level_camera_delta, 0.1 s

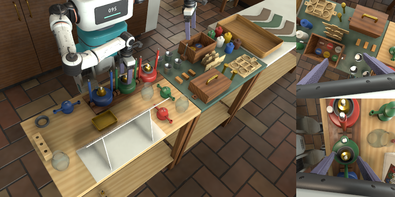R -34 972 983, 0 100 0, 48 0 -88, 83. L 348 830 1272, 24 97 -9, -36 0 -93, 128. Base. Camera 1059, 8 76 65, 100 -10 0

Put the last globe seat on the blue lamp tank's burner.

R483478485500500500500 L500500500 B500500500
